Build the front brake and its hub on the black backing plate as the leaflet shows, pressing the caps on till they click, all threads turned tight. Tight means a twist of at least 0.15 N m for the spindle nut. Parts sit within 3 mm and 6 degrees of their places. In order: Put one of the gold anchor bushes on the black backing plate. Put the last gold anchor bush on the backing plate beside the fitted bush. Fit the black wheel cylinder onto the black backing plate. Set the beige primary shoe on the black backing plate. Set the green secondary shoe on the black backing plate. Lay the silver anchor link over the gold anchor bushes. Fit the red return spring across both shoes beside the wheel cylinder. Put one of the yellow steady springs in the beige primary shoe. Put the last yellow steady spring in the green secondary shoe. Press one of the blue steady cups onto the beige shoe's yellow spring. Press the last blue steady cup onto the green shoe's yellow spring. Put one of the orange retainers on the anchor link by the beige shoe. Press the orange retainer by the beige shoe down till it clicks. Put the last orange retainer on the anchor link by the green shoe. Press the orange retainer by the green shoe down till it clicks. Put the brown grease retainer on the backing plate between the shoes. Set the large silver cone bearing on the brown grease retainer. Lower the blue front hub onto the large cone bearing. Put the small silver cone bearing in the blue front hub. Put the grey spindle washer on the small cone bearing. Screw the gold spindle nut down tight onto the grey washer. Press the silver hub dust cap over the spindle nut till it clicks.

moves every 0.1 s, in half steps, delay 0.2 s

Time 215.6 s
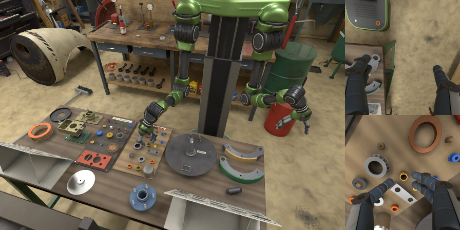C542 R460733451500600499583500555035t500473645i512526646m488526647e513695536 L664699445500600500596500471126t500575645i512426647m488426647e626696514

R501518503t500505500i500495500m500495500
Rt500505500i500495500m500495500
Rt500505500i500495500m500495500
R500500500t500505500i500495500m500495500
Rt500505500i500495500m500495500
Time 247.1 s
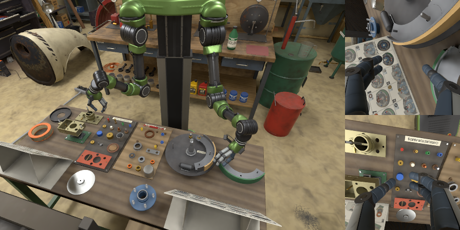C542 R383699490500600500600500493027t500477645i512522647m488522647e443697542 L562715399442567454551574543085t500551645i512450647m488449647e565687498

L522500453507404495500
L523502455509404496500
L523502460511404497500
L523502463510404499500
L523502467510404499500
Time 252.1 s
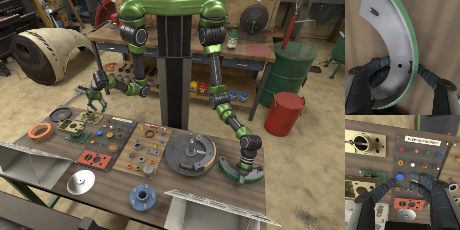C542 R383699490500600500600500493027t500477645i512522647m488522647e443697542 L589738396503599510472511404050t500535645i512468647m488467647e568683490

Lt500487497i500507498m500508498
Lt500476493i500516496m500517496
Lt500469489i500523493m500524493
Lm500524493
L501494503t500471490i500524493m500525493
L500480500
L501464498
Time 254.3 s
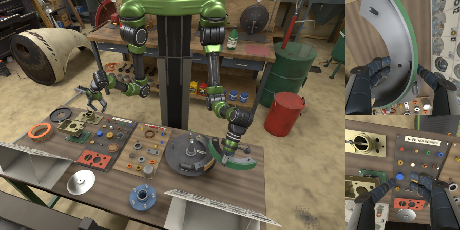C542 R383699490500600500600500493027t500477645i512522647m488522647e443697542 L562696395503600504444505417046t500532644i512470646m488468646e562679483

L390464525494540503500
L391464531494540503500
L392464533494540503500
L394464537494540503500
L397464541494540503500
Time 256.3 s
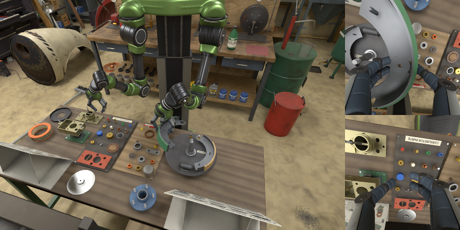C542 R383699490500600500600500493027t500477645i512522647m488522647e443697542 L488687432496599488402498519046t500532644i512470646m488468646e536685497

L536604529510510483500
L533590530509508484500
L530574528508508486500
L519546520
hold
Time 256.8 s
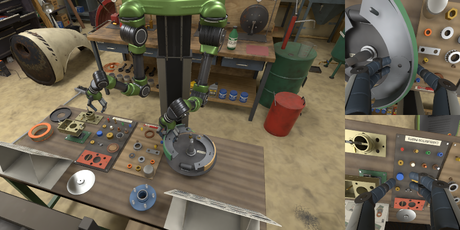C542 R383699490500600500600500493027t500477645i512522647m488522647e443697542 L494709437507600495404507526046t500532644i512470646m488468646e540690506

hold
hold
hold
hold
L503492504
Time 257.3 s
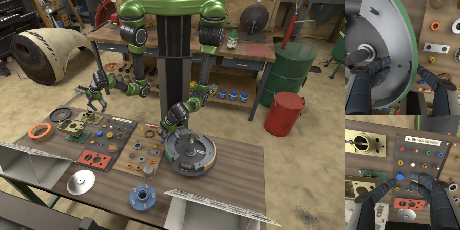C542 R383699490500600500600500493027t500477645i512522647m488522647e443697542 L496713438508600496404509527046t500532644i512470646m488468646e541690507

L503492502
L503492502
L503492502499500497500
hold
hold
hold
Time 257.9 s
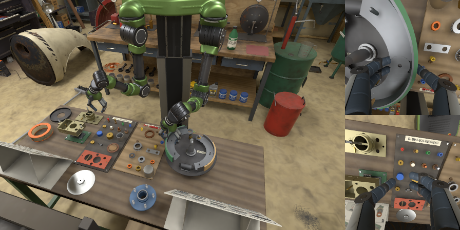C542 R383699490500600500600500493027t500477645i512522647m488522647e443697542 L496712438509600496404510527046t500532644i512470646m488468646e541690507

L505504507501502498500t500472491i500524492m500526492
L509514509
L509514509502502497500
hold
L503496504
hold
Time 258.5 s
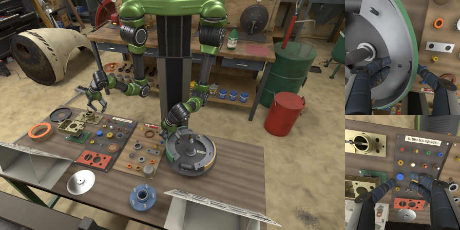C542 R383699490500600500600500493027t500477645i512522647m488522647e443697542 L497715439510599497405510528046t500532644i512470646m488468646e541691508

hold
L504498505496500500500
L508504507494500499500
L508510507
L506512506
L503514504498500499500
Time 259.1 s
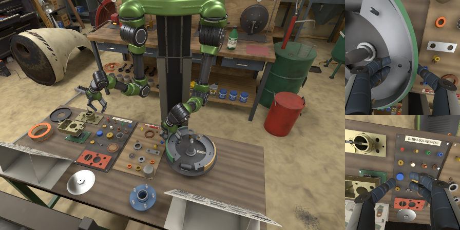C542 R383699490500600500600500493027t500477645i512522647m488522647e443697542 L497716440510599496405511528046t500532644i512470646m488468646e542691510

L501514503
L499514502
L501514503
L501514503
L502516501
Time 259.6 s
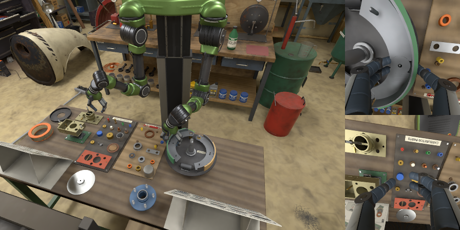C542 R383699490500600500600500493027t500477645i512522647m488522647e443697542 L498720440511599495405512528046t500532644i512470646m488468646e543692512

L502514501500498500500
L502510501
L501504503498500499500
L501500503498504499500
L501500503
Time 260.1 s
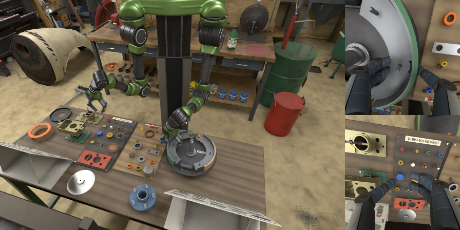C542 R383699490500600500600500493027t500477645i512522647m488522647e443697542 L498724440511599495405512527046t500532644i512470646m488468646e543693513

L501500503500498500500
hold
L501498503500498500500
hold
hold
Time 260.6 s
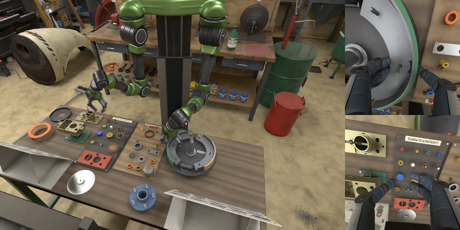C542 R383699490500600500600500493027t500477645i512522647m488522647e443697542 L498726440511599495405512527046t500532644i512470646m488468646e544693513

hold
R516484493500494500500t500491500i500509500m500509500 L503500502t500485497i500513497m500513497
R533474482500484500500t500486500i500514500m500514500 Lt500501500i500501500m500501500
R568482460500468500500 L503496504t500501500i500499500m500499500
R598506440500452500500t500493500 L499490502t500502500i500497500m500497500
R619528427500442500500 L494470494498500503500t500503500i500496500m500496500
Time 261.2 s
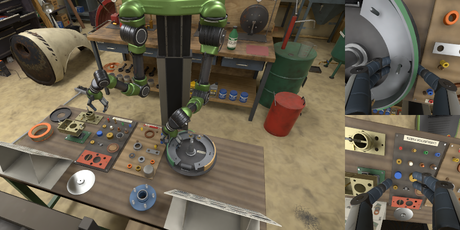C542 R388696487500600500600500501050t500466645i512533647m488533647e443696541 L498726440511599495405512528049t500534645i512469647m488466647e544693513

R626540422500438500500 L487444486496496507500t500505500i500493500m500495500
R629548421498438499500m500501500 L482408474491492511500i500493500
R629552421498438499500 L482378467490486513500t500503501i500496500m500498500
R629552421499438497500 L503362463489480515500
R627552420499438497500 L531360460491472516500
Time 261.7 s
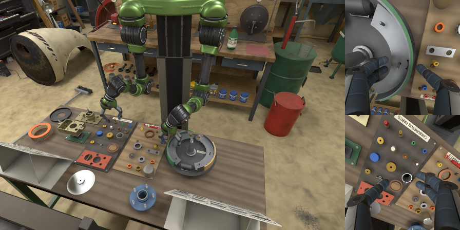C542 R410703473499600501592501539055t500463645i512536647m488536647e446696547 L496716437507599492403509525060t500539645i512462647m488461647e542692510

R627552420499438497500 L573380460491464516500
R629552421498438499500 L607406464493456512500
R629552421498438499500 L635442472497452510500
R629552421498438499500 L649470480500450504500
R620552425499440497500 L655492493503448504500
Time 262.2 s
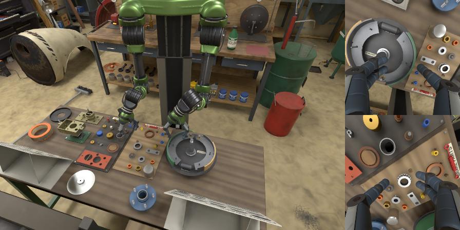C542 R437714456499600501566500575055t500463645i512536647m488536647e444696547 L507690428499599486400499501062t500540645i512461647m488461647e543689501

R609550433499446497500 L658506501503450502500
R585544447497458496500 L655514514504450500500
R560536463497470498500 L655518523504450500500
R532524479 L652520535504448500500
R514512492498492499500 L650520543504448500500
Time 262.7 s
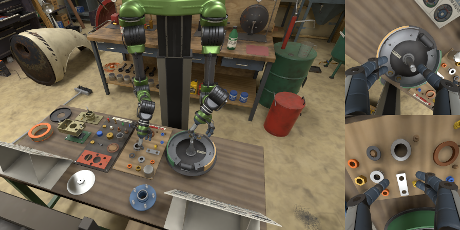C542 R459725442499600501533499594055t500463645i512536647m488536647e446696538 L539690427501599488406497465062t500540645i512461647m488461647e554691505

L646520554504448500500
L642518561506446501500
L636518572506446501500
L632516579506444501500
L625516591505444503500
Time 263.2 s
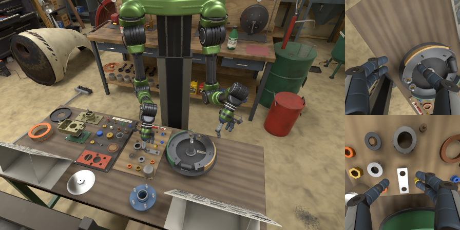C542 R462727440500600500528500596055t500463645i512536647m488536647e446696537 L574694439503600493429497429062t500540645i512461647m488461647e562694518

L619514599503442502500
L611514608505440503500
L601514614505440503500
L589512614505442503500
L574510610503446502500
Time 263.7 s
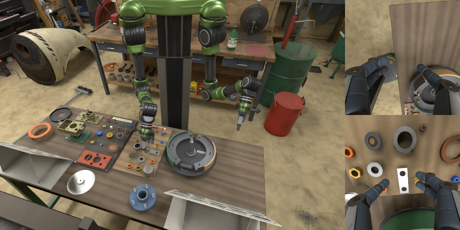C542 R462727440500600500528500596055t500463645i512536647m488536647e446696537 L596698457501600497461498408062t500540645i512461647m488461647e562696528

L555506590503456502500
L535504568502468501500
L519502540502482501500
hold
hold
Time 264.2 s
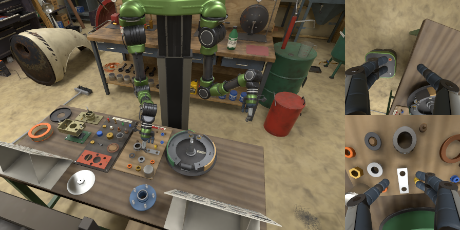C542 R462727440500600500528500596055t500463645i512536647m488536647e446696537 L610700477499600499494499400062t500540645i512461647m488461647e556697536

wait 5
L497500501
hold
hold
hold
R498512503t500504500i500496500m500496500
R498528503t500505500i500495500m500495500
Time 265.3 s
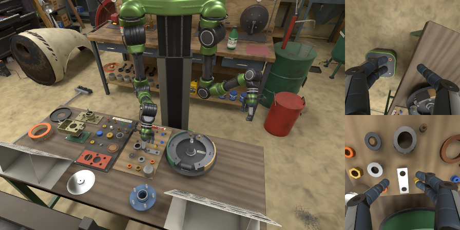C542 R462727440500600500528500596055t500463645i512536647m488536647e446696537 L610700478499600499495499400062t500540645i512461647m488461647e556697536

R497544505t500505500i500495500m500495500
R498550503t500505500i500495500m500495500
R498544503t500505500i500495500m500495500
R499532502t500505500i500495500m500495500
R499518502t500505500i500495500m500495500
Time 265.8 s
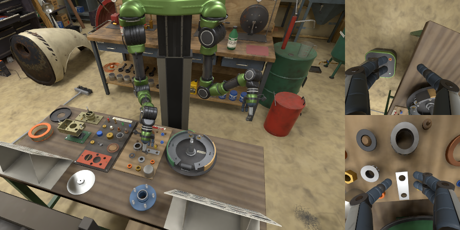C542 R462735440500600500528500596042t500470645i512529647m488529647e446696539 L610700478499600499495499400062t500540645i512461647m488461647e556697537

Rt500505500i500495500m500495500
Rt500505500i500495500m500495500
Rt500505500i500495500m500495500
Rt500505500i500495500m500495500
Rt500502500i500494500m500495500
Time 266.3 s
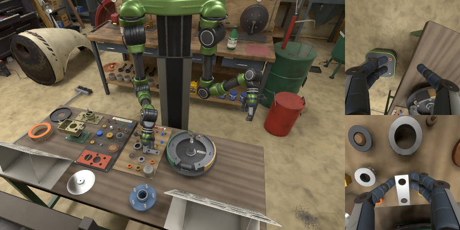C542 R462738440500600500528500596028t500477645i512522647m488522647e446696539 L610700478499600499495499400062t500540645i512461647m488461647e556697537

Rt500502499i500498499m500498499
Rt500508497i500495498m500495498
Rt500513495i500492497m500492497
Rt500514495i500490497m500491497
hold
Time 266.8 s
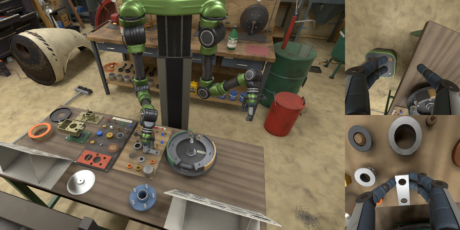C542 R462738440500600500528500596024t500479645i512520647m488520646e446696540 L610700478499600499495499400062t500540645i512461647m488461647e556697537

R499494502t500512496m500490497
R499474502
R501446503
R511406504
R526378507
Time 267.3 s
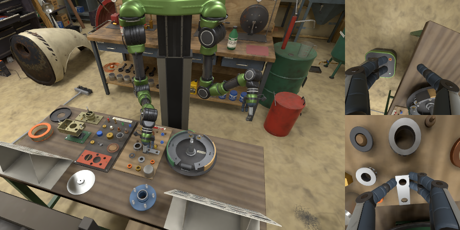C542 R462736440500600500528500596023t500480645i512520647m488520646e446696539 L610700478499600499495499400062t500540645i512461647m488461647e556697536

R554368514
R580378524
R610408532
R631438537
R645472540
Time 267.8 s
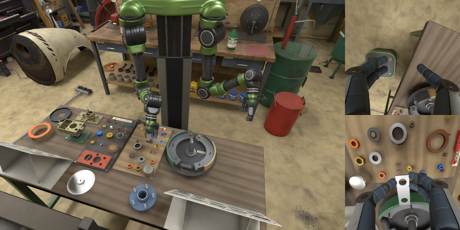C542 R474710444500600499528501596023t500480645i512520647m488520646e450696531 L610700478499600499495499400062t500540645i512461647m488461647e556697537

R651496541501502498500
R653512542
R650520543
R642522541
R628524537
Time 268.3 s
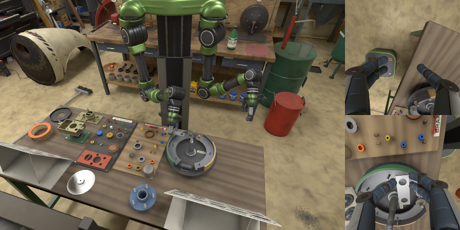C542 R505709452499600500529501596023t500480645i512520647m488520646e460693526 L610700478499600499495499400062t500540645i512461647m488461647e556697537

R599522528
R568522522
R536514513
hold
R503500502
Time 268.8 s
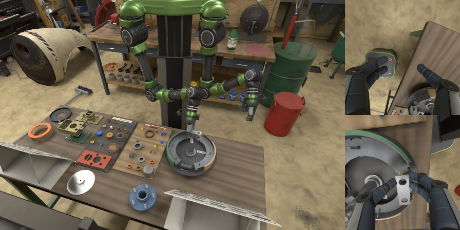C542 R525713457499600500529500596023t500480645i512520647m488520646e468691524 L610700478499600499495499400062t500540645i512461647m488461647e556697537

hold
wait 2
R494506503501498498500
R491514504
R491520504i500489496
R494522503498498499500
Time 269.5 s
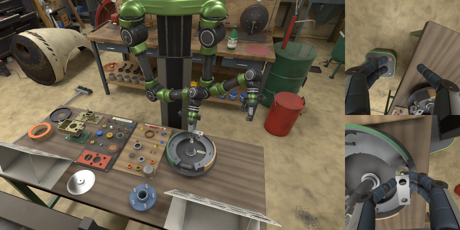C542 R526714457500600500529500596023t500480645i512520647m488520646e469691524 L610700478499600499495499400062t500540645i512461647m488461647e556697537

R496524503
R496526503
R499526502
R499524502
R499518502
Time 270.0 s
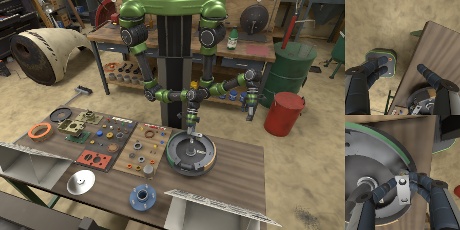C542 R525719458501600500528500596023t500480645i512520646m488520646e467692526 L610700478499600499495499400062t500540645i512461647m488461647e556697537

hold
hold
hold
R497502501t500506499i500495499m500495499
Rt500501500i500500501m500500501
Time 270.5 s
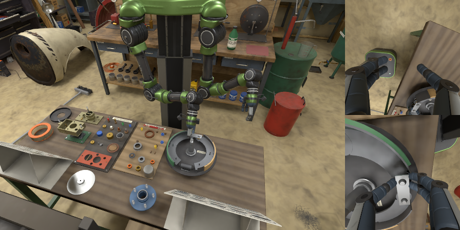C542 R525722458501600500528500596023t500480645i512520646m488520646e466692526 L610700478499600499495499400062t500540645i512461647m488461647e556696537

R497498501t500499500i500502500m500502500
R496490503t500498499i500503499m500503500
R495468504t500497499i500504499m500504500
R485442510t500497500m500503500
R455432527i500503500m500503500
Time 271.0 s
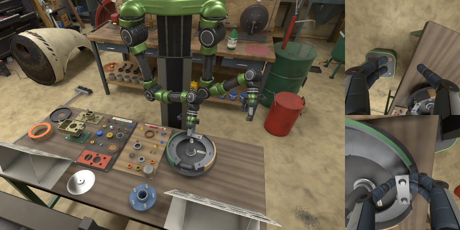C542 R525721458501600500528500596028t500477645i512522646m488522646e466692526 L610700478499600499495499400062t500540645i512461647m488461647e556697536

R418440548t500498500
R385470566t500498500
R369498573502502501500
R364524575
R366538576
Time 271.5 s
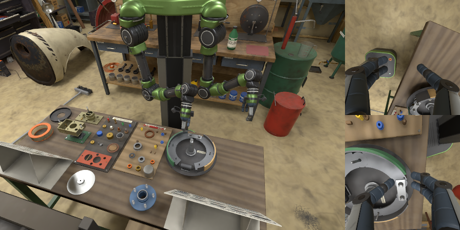C542 R512711465501600499528500596035t500474645i512526646m488525646e455695534 L610700478499600499495499400062t500540645i512461647m488461647e556697537

R368546575 L499498502
R370550576
R378550571499500502500
R389548564
R414542551
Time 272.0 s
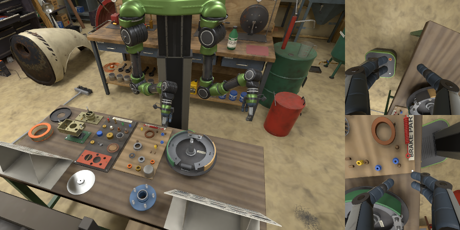C542 R484719481501600500528499596035t500473645i512526646m488525646e431694558 L610700478499600499495499400062t500540645i512461647m488461647e556697536

R439534535
R468522521
hold
hold
hold
